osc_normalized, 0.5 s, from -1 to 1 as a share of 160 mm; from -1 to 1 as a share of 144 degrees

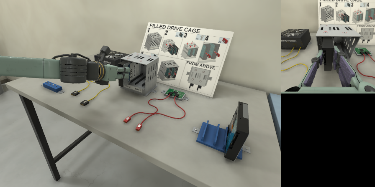R 852 -201 106, 91 -23 -34, -25 -97 0, 25. Base. Camera 282 -429 368, 83 21 -51, 27 -96 4

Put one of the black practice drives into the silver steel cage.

[0.112, -0.029, 0.000, 0.000, 0.000, 0.000, 1.00, 0.000, 0.000, 0.000]
